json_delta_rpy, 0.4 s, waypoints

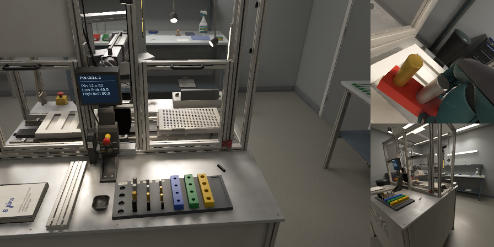R 640 -460 1035, 2 -12 -99, -31 -94 11, 29, tips 15 26 122, 21 69 123, 4 69 123, -13 69 119, -28 73 108. Base. Camera 2063 -775 1718, -73 48 -49, 54 84 2

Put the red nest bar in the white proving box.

{"arm": {"position": {"x": 16.3, "y": -18.1, "z": -23.8}, "rotation": {"roll": -1.1, "pitch": -0.8, "yaw": -7.5}, "grip": 0.14, "thumb": {"thumb_x": 1.1, "thumb_y": 26.1, "thumb_z": -10.0}, "index": {"index_x": -0.8, "index_y": -13.0, "index_z": -2.9}, "middle": {"middle_x": 0.0, "middle_y": -9.9, "middle_z": -3.7}, "ring": {"ring_x": -0.6, "ring_y": -5.2, "ring_z": -0.7}, "little": {"little_x": 0.0, "little_y": 0.2, "little_z": 0.2}}, "base": {"forward": 0.0, "left": -0.4, "turn_left": 0.0}}
